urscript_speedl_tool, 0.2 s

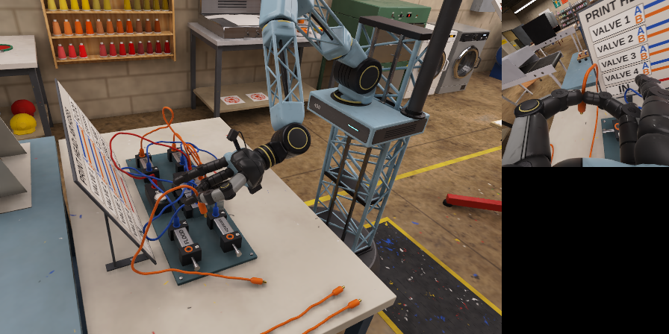R -78 499 635, -77 27 -57, -44 41 80, 0, tips 0 -16 160, 30 95 176, 0 5 160, -30 95 176. Base. Camera 746, 4 54 84, 100 -8 0

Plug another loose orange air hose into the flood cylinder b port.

speedl(in_tool([-0.012, 0.122, 0.045, -1.20, 0.45, -0.44]), a=5)
rq_move(255)
set_thumb([0.000, 0.000, 0.000])
set_index([0.000, 0.000, 0.000])
set_middle([0.000, 0.000, 0.000])
set_ring([0.000, 0.000, 0.000])
set_base([0.000, 0.000, 0.00])
